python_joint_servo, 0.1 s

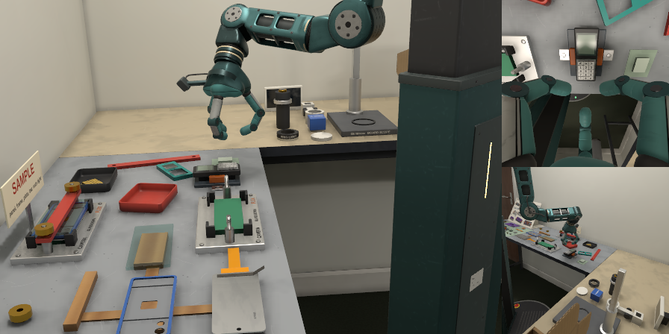R joints -18 -1 98 40 -98 91, 326 153 102, -2 0 -100, 38 -93 0, 43, tips 0 -30 137, 26 15 137, -25 15 137. Torso joints 826. Base. Camera -597 905 441, 71 -62 -33, -67 -74 -4
arm.servo_j([-0.310, -0.025, 1.706, 0.707, -1.718, 1.595])
arm.gripper.move(0.043)
arm.move_thumb(0.000, -0.030, 0.137)
arm.move_index(0.026, 0.015, 0.137)
arm.move_middle(-0.025, 0.015, 0.137)
torso.move(0.826)
base.move(0.000, 0.000, 0.000)

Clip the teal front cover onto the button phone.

arm.servo_j([-0.309, -0.024, 1.706, 0.707, -1.719, 1.596])
arm.gripper.move(0.059)
arm.move_thumb(0.000, -0.041, 0.146)
arm.move_index(0.036, 0.021, 0.146)
arm.move_middle(-0.036, 0.021, 0.146)
